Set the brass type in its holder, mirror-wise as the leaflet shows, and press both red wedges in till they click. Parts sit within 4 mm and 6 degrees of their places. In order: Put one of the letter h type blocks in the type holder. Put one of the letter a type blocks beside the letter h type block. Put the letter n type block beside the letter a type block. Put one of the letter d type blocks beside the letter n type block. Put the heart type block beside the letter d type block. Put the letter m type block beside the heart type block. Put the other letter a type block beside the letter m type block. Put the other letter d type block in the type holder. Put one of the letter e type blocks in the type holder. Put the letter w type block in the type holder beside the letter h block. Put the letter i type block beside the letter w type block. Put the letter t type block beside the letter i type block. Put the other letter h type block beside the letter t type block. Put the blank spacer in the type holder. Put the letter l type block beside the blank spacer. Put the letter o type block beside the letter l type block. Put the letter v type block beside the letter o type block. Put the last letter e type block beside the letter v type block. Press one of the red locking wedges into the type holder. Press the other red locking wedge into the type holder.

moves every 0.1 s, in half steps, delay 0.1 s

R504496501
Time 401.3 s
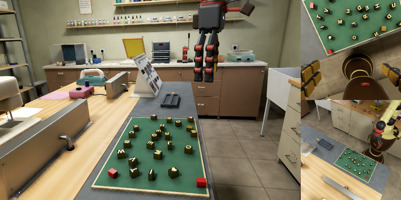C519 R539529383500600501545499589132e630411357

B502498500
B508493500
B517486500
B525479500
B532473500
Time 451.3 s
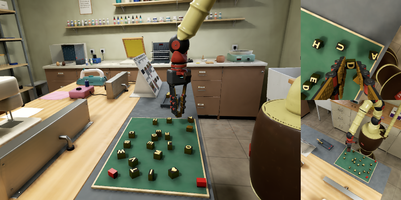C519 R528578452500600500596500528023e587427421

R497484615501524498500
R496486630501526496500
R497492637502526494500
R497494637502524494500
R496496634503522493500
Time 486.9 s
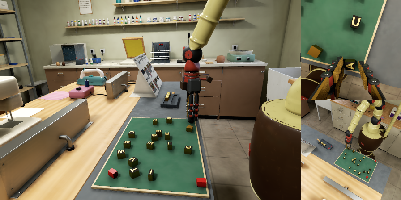C519 R544590456500600500483500599032e590431425

hold
hold
hold
hold
R502488501
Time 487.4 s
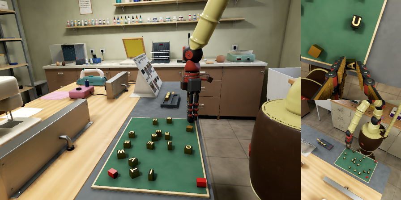C519 R544590456500600500483500599024e590431425

R502476501
R502460501
R502452501500502500500
R498452510500510500500
R496462522501520498500
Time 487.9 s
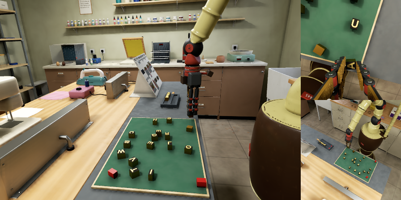C519 R544582456499600500484500599023e595427423

R489472545500536500500
R480478567500552500500
R474484587501568498500
R470488598505576498500
R469492600507580499500
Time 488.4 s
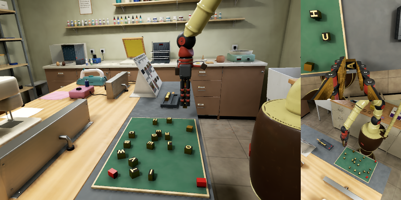C519 R539576472501600500528500596023e594427427

R470494598507580499500
R471496598508578497500
R471498600507576494500
R469498600507576492500
R469502600508576490500
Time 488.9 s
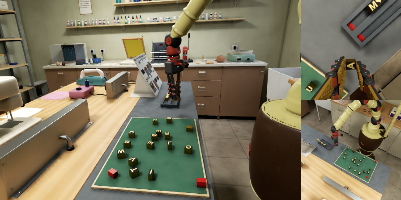C519 R530576501507600503587492549023e584438444

R469506600506574490500
R470510596504572489500
R474512587503566488500
R477512573503558488500
R484510552503542493500
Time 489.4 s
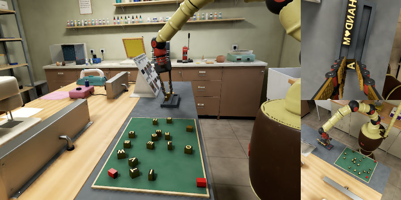C519 R523579523518598498598482494023e574453458

R490508530501524496500
R498502510503510499500
hold
hold
R499496497500500500500
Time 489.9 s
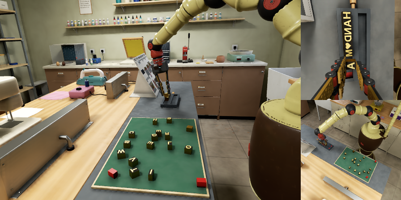C519 R521581529520598496595479478023e571461464

hold
hold
hold
hold
R502494494
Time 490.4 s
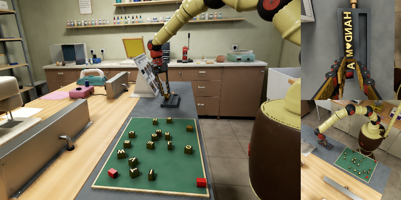C519 R521581529520598496595479478023e571462465

R500492494
hold
hold
hold
R501510498
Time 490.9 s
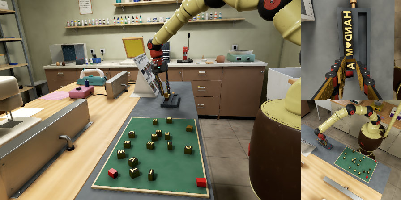C519 R521581529520598496595479478023e571461464

R501522498
R501526496
R501516498
R501510496
R501506496
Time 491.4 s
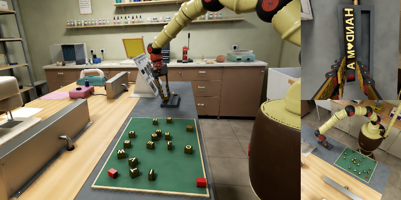C519 R521586529521598496595479478023e570464465

R499502497499500502500
R496500499500500504500
R501500498503500514500
R505502498506500522500
R509502499507500526500
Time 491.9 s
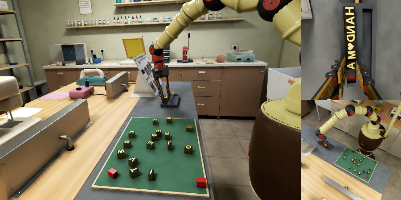C519 R521588529512599497597488478023e573461465

R508504501506500524500
R507502503504500517500
R506500502
hold
hold
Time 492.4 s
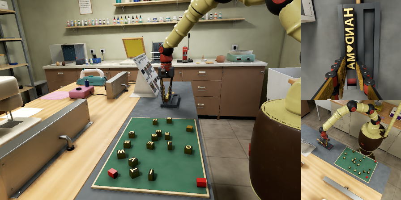C519 R522589529500600500598500478023e578457464

hold
R503498499500500500515
R503498499500500500508
hold
hold
hold
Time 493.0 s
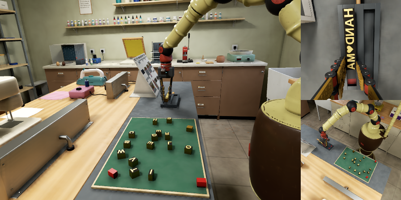C519 R522589530500600500597500478027e578457464

hold
hold
hold
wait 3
R501498496
hold
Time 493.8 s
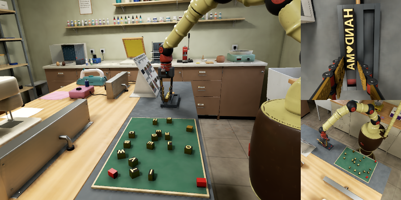C519 R523589530500600500598500478032e578457464

hold
R501496498
hold
R501494498
R501488498
R501478498
R501464496
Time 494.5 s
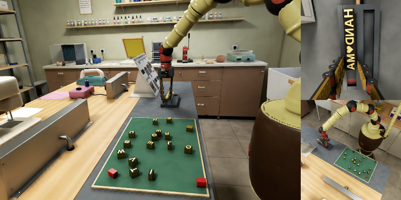C519 R523589530500600500598500478032e578457464

R500456494500500500504
R498454484
R496460468
R490466440500498500500
R483472413500496500500
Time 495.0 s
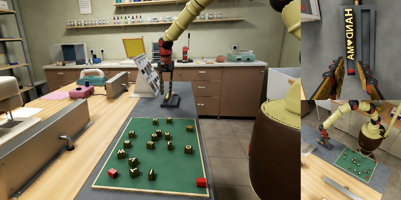C519 R521578524500600500598500478033e580449458

R478480388500494500500
R474486376500492500500
R475494369498492499500
R474496371498492499500
R475498369498490499500
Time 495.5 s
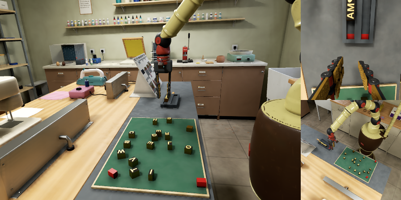C519 R515576496500600501599500484036e579441444

R475498369498490499500
R475496369498490499500
R475498369497488501500
R474500371497486501500
R476504372497486501500
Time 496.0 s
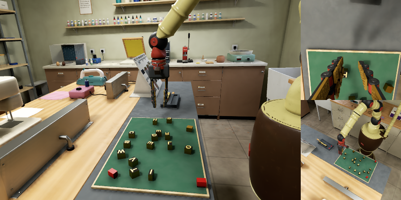C519 R508576462500600501600500494036e578435428

R476508372498486499500
R475512374498486499500
R477514385497488501500
R481516402497488501500
R487514430497492501500
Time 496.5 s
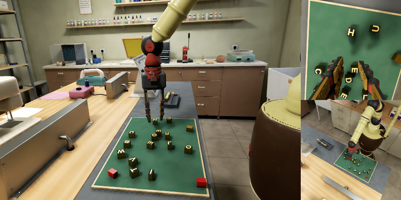C519 R501580428501600501600499507036e573435411

R491510458497494501500
R497504481
hold
hold
hold
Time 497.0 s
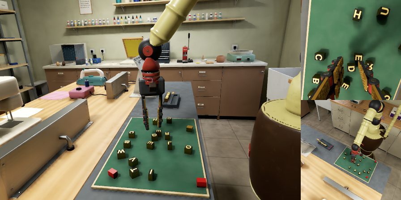C519 R500582422500600500600500510036e571436409

hold
hold
R503498503
hold
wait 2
R505502487
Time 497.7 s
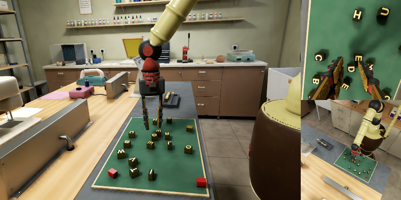C519 R500582423500600500600500510036e571436409

R506506474
R507514471500498500500
R505518476
R506524485
R502522494499500502482
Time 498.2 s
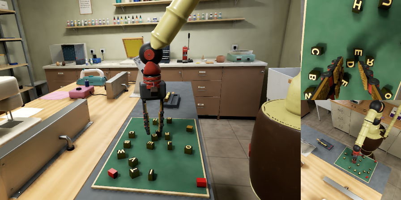C519 R500585417500600500599500510036e570437407

R503516499
R502508501
hold
R504498501
hold
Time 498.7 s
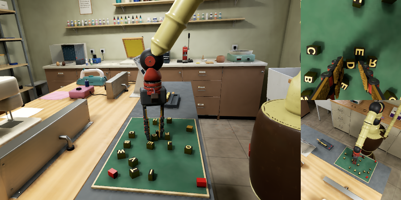C519 R500590416500600500599500510034e568439407

hold
hold
hold
R502488501
R502476501
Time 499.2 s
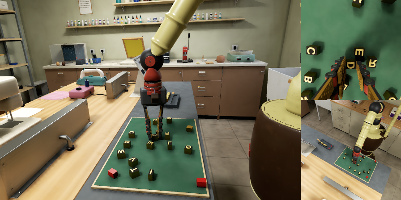C519 R501590417500600500599500510024e568439407

R502458501
R503450503
R506452513
R510462530501504498500
R513472559499508497500
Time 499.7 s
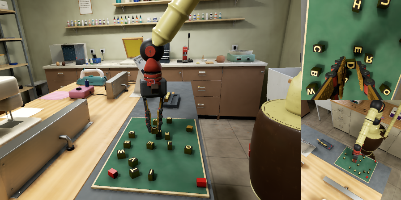C519 R501580418499600500599501510023e574434407

R515478586499510497500
R520482611501512498500
R524488624503514499500
R524492628501514498500
R524496628501514496500
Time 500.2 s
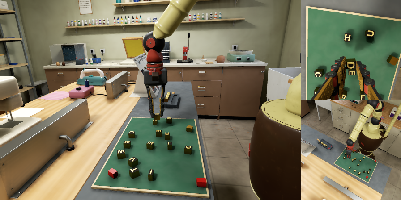C519 R505576440501600499600499501023e576433416

R526496629502514494500
R526496629503514493500
R523496630501512492500
R523498630501510492500
R525500631501510492500
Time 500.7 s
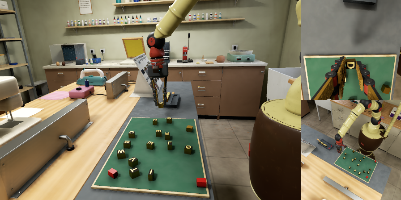C519 R511576477507600498599493488023e575440436

R525502631501510492500
R526508629500508489500
R523510626500506489500
R521514616500506489500
R518514600502506490500
